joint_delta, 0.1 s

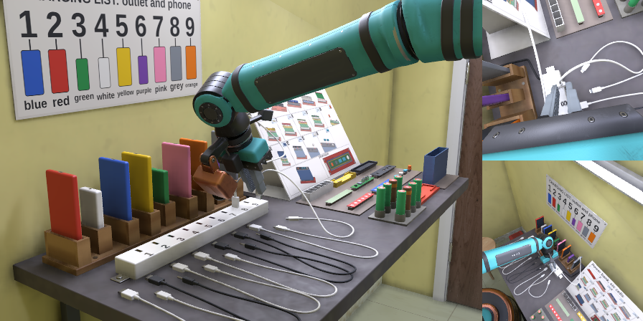R joints -11 4 105 -30 75 -77, 686 10 75, 6 -49 -87, -99 -12 0, 15. Base. Camera -55 753 384, 71 -67 -23, -69 -73 -1

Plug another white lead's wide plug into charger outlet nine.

R488524485456489492485 B500500500
